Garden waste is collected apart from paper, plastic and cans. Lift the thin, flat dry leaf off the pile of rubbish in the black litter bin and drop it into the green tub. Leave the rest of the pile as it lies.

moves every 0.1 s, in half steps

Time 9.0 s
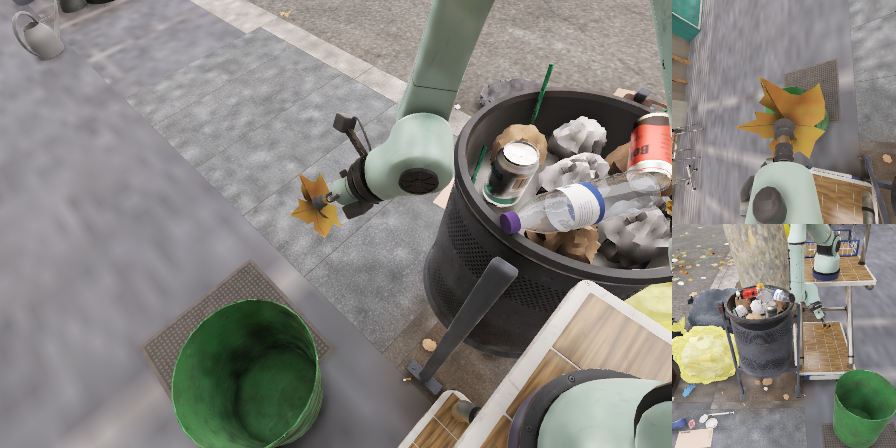C556 R482617335426566515552540576000e534491326

R443582467500490497500
R443582465500492497500
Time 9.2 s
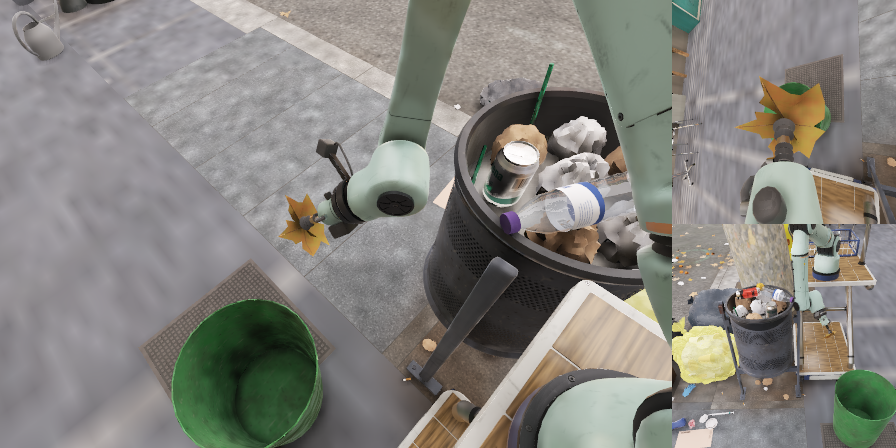C556 R475626331427567512549539578000e528500331

R443582465502492499500
R444582466503490497500
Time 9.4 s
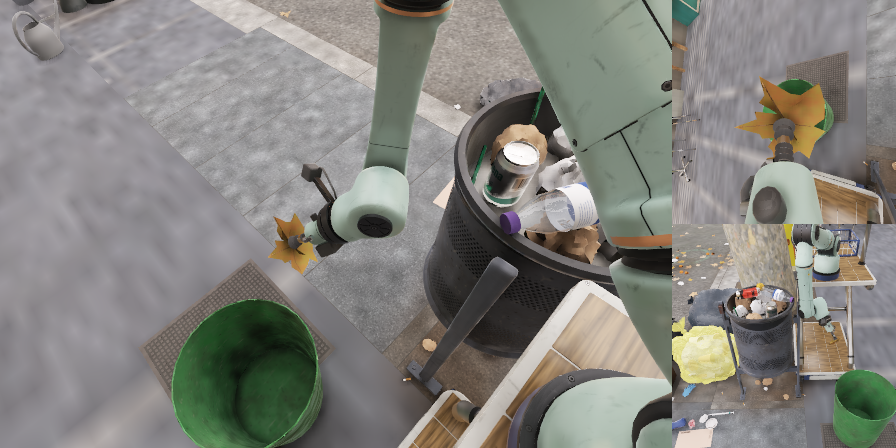C556 R469636327427567510547539580000e521510333

R444582466503490497500
R443582465503490497500
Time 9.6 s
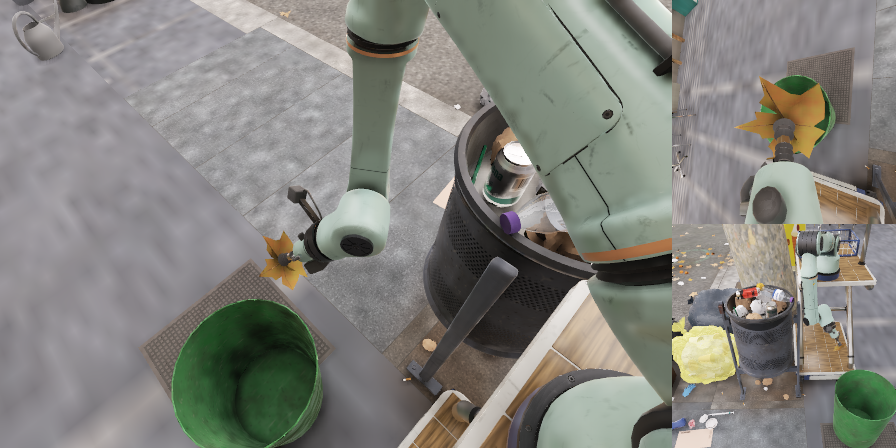C556 R463645324427568508544538582000e514519334

R443582465503490497500
R443582465503492497500
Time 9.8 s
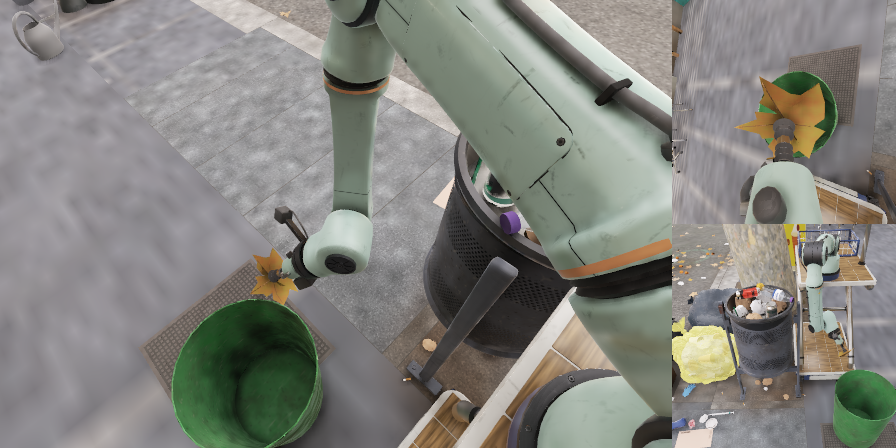C556 R458652321427568506541537583000e507528334

R445582463503492497500
R445582463503490497500
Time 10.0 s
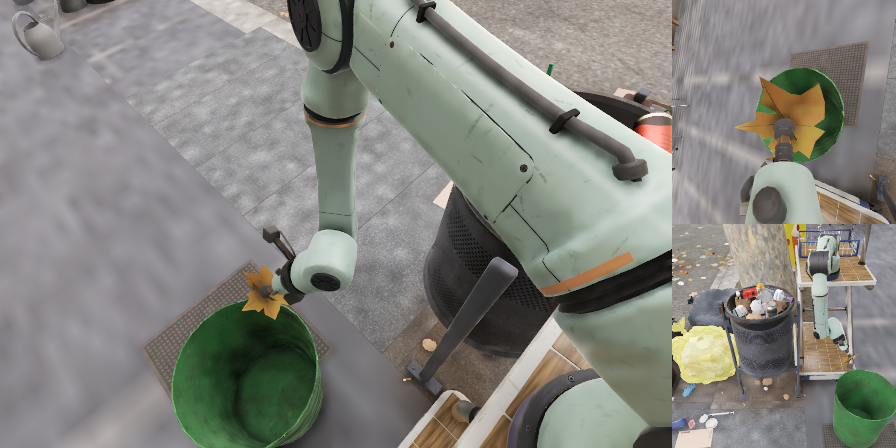C556 R450664316428569504538535585000e500538333

R445582463505490496500
R446582462505492496500
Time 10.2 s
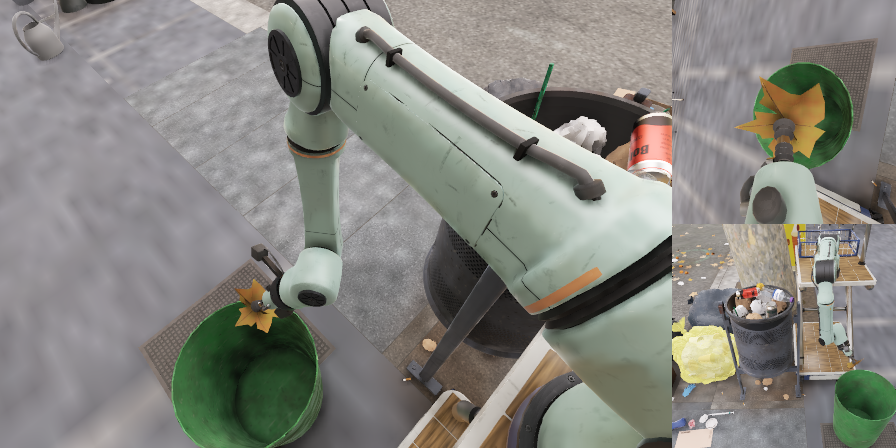C556 R444673312429570502536533587000e495547330

R446582462504492499500
R446582462504492499500
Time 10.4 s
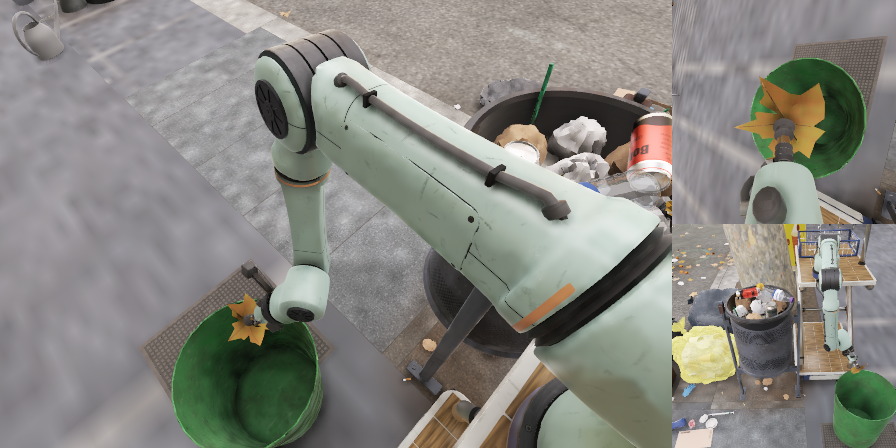C556 R438683308429570501533532589000e490556326

R446582462506492498500
R447582464507492499500
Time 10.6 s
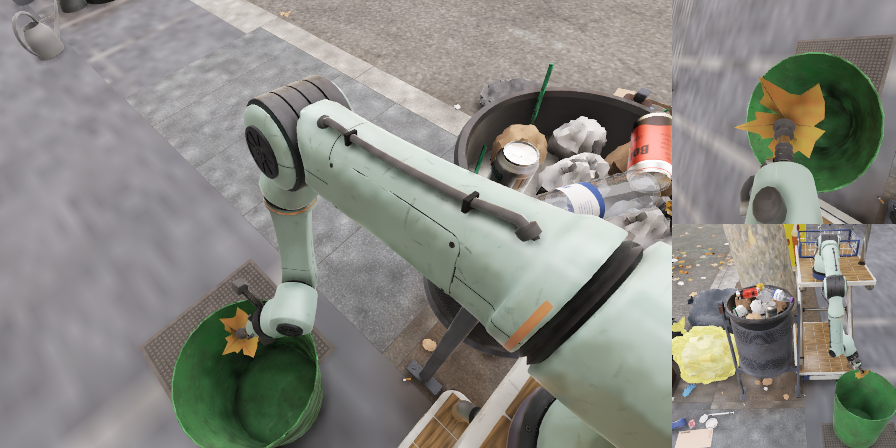C556 R434690305429571500531530590000e485565322

R452576465506492500500
R457566468504494499500
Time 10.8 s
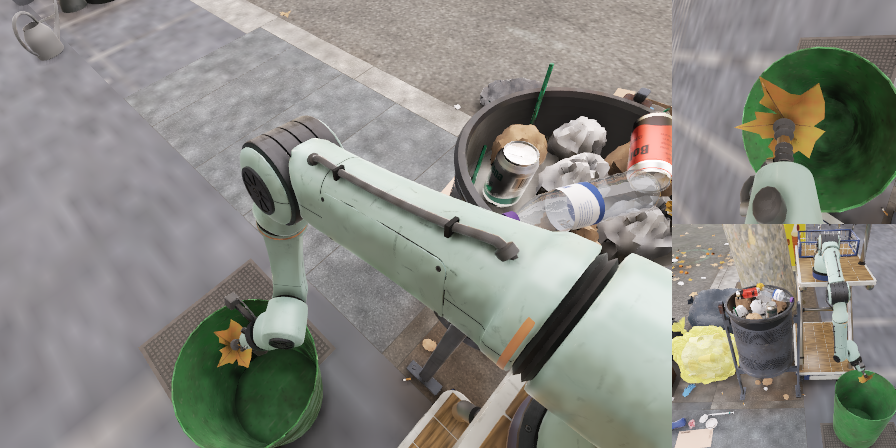C556 R427700300429571499527528592000e482574317

R466550473504496499500
R477534480503496500500
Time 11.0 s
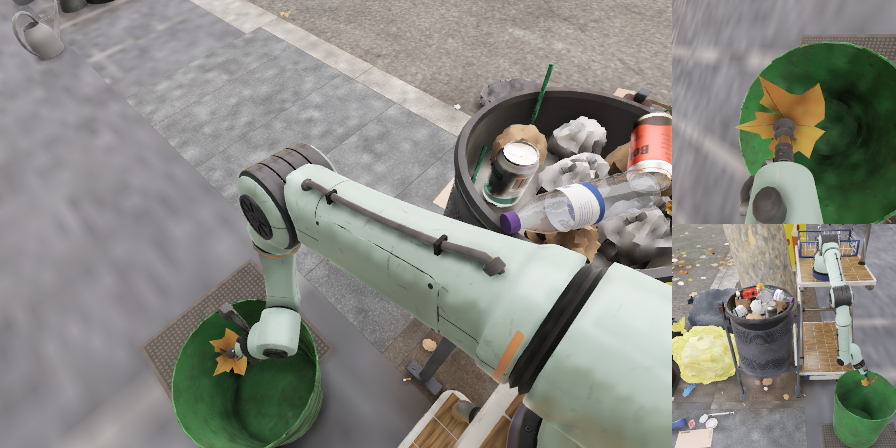C556 R424706297429571499526527593000e480580312

R489516491
hold
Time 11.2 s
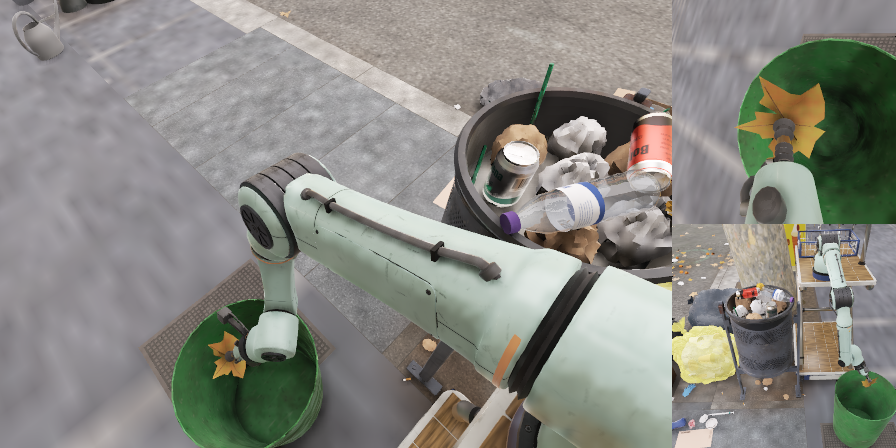C556 R423707297429571499525527593000e480583311

hold
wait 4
R501500502
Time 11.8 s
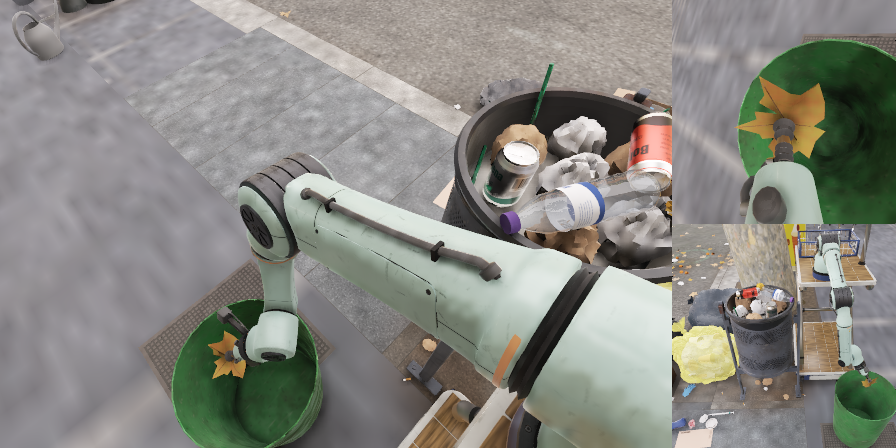C556 R423707297429571499525527593000e480583311

hold
R500498500
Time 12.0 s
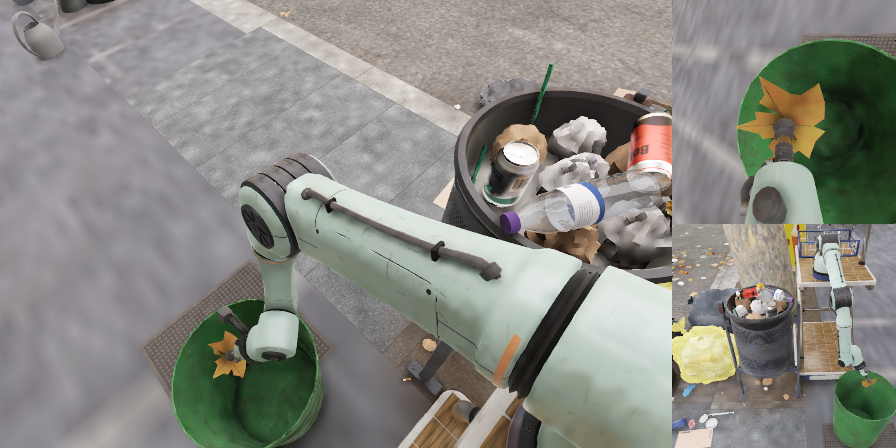C556 R423707297429571499525527593000e480583311

hold
hold
R500498500500500500530
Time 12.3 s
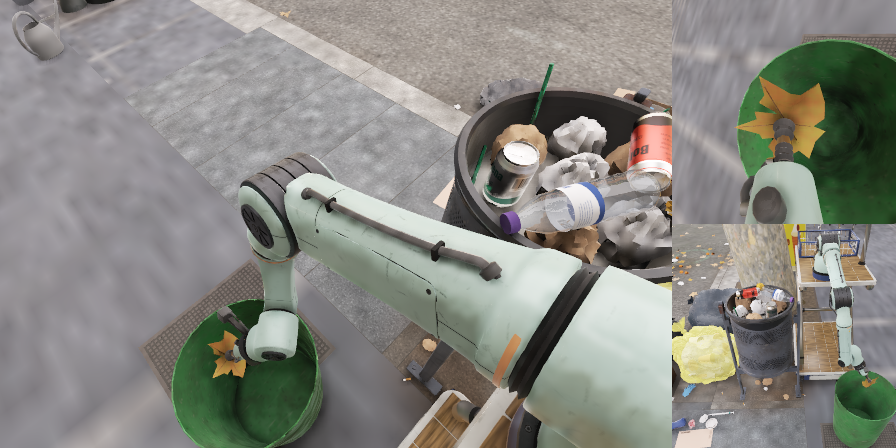C556 R423707297429571499525527593000e480583311

hold
hold
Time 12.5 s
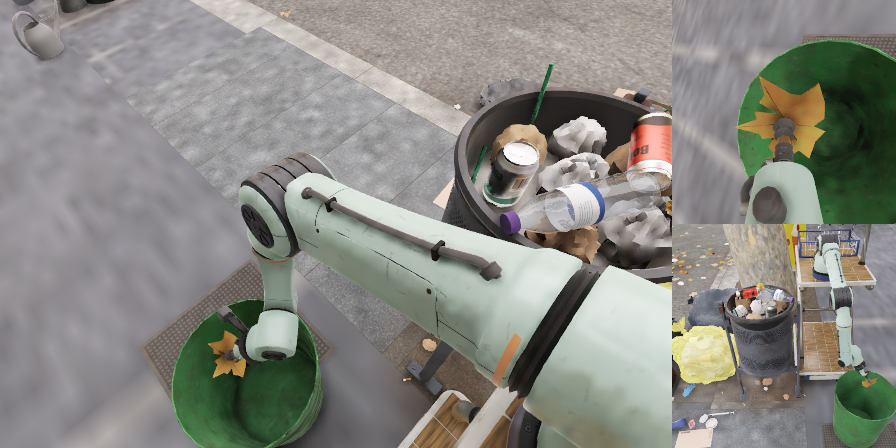C556 R423707297429571499525527593040e480583311

hold
hold
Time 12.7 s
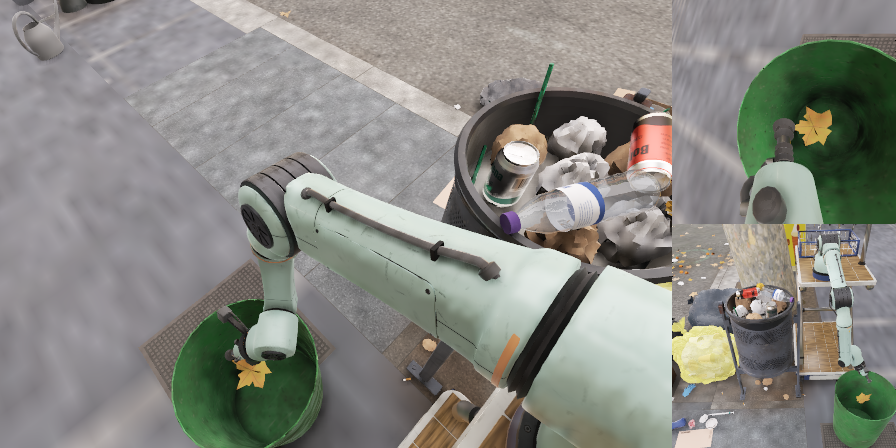C556 R423707297429571499525527593040e480583311

hold
R506486498
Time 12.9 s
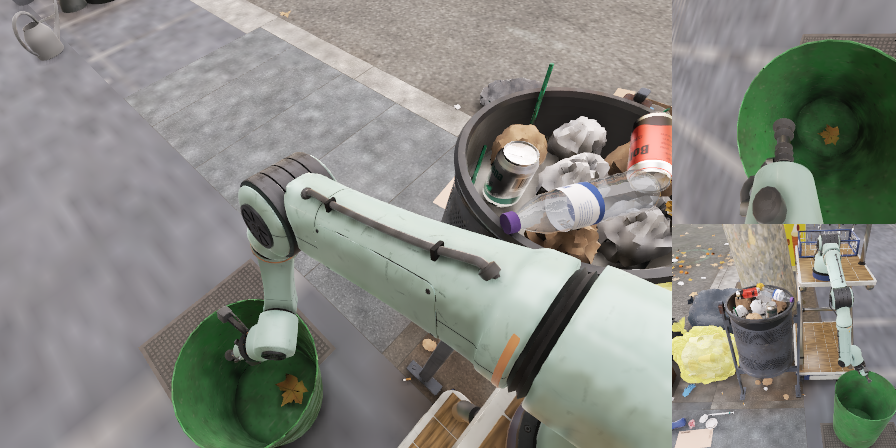C556 R423707297430571499525527593040e480583311

R511466498
R518440500
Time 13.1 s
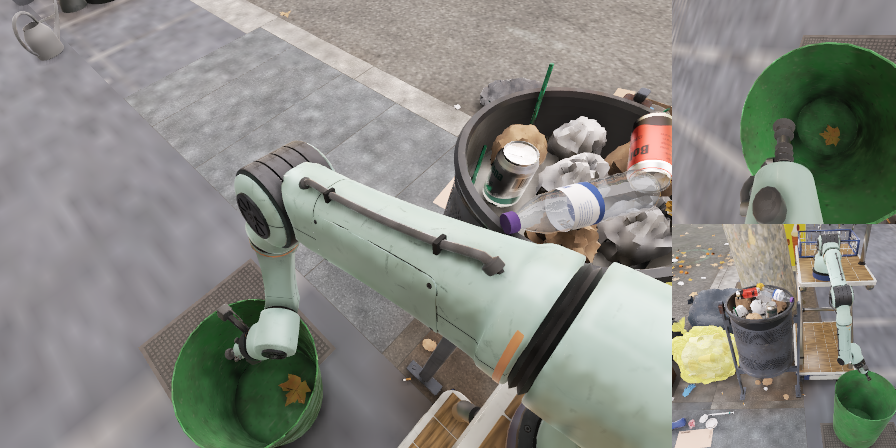C556 R424702297429571499525527593040e480579312

R527416501
R531402499
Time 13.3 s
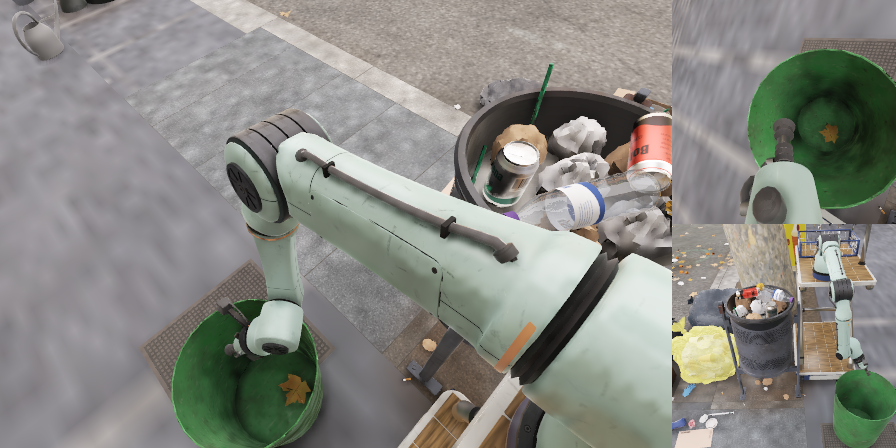C556 R428692297430571499526527593040e479570315

R531400499
R527412498
